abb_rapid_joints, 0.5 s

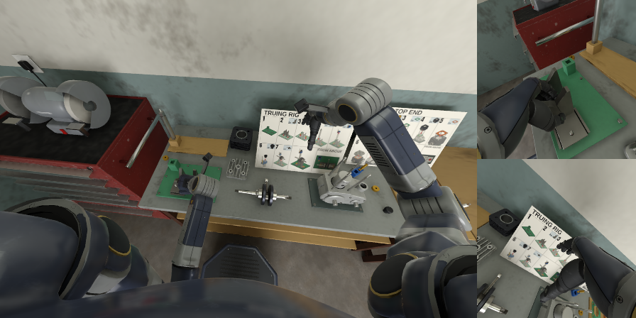R joints 45 66 -61 109 44 -98 43, 509 -187 328, 0 0 -100, 100 0 0, 96, tips 15 -12 123, 21 106 124, 4 106 125, -13 107 122, -28 104 102. L joints 50 -17 -57 109 -51 -79 96, 396 231 90, 36 -5 -93, -9 -100 2, 24, tips 15 -27 124, 22 -66 126, 4 -65 125, -12 -66 121, -28 -68 110. Torso joints 659. Base. Camera 104 7 729, 56 6 -82, 11 -99 0
T_ROB_R: MoveAbsJ [44.5,65.9,-61.4,108.9,44.1,-97.6,42.6], vmax, fine, tool0;
T_ROB_R: g_MoveTo 96.0;
T_ROB_R: Set_thumb [14.9,-12.0,123.1];
T_ROB_R: Set_index [21.1,105.6,124.2];
T_ROB_R: Set_middle [3.9,106.3,125.3];
T_ROB_R: Set_ring [-12.6,106.7,121.6];
T_ROB_R: Set_little [-28.2,104.4,102.2];
T_ROB_L: MoveAbsJ [49.9,-17.4,-56.9,108.6,-50.8,-79.0,96.2], vmax, fine, tool0;
T_ROB_L: g_MoveTo 24.0;
T_ROB_L: Set_thumb [15.4,-26.8,123.9];
T_ROB_L: Set_index [21.5,-66.3,125.6];
T_ROB_L: Set_middle [4.2,-65.2,125.0];
T_ROB_L: Set_ring [-12.5,-66.0,121.0];
T_ROB_L: Set_little [-27.7,-67.5,109.6];
Set_torso [658.7];
Set_base [0.0,0.0,0.0];

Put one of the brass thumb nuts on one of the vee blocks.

T_ROB_R: MoveAbsJ [44.5,66.0,-61.4,108.9,44.1,-97.6,42.7], vmax, fine, tool0;
T_ROB_L: MoveAbsJ [50.2,-16.4,-58.4,110.7,-50.2,-81.8,95.0], vmax, fine, tool0;
T_ROB_L: g_MoveTo 30.2;
T_ROB_L: Set_thumb [15.5,-25.0,123.9];
T_ROB_L: Set_index [21.4,-69.0,125.3];
T_ROB_L: Set_middle [3.7,-71.1,125.0];
T_ROB_L: Set_ring [-12.5,-69.0,122.0];
T_ROB_L: Set_little [-27.4,-71.1,109.5];
